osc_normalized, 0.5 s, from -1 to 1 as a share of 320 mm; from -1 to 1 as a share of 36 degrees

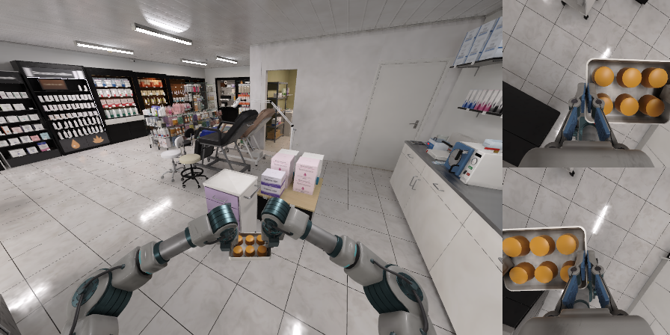R 577 -71 1113, 33 0 -94, 1 -100 0, 2. L 573 76 1112, 41 0 -91, 1 -100 0, 2. Base. Head 0 25. Camera 133 -3 1636, 90 0 -43, 0 -100 0

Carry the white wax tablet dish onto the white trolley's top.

[-0.001, 0.005, 0.001, 0.000, 0.000, 0.000, 1.00, -0.001, 0.005, 0.000, 0.000, 0.000, 0.000, 1.00, 0.318, 0.054, 0.146, 0.000, 0.000]
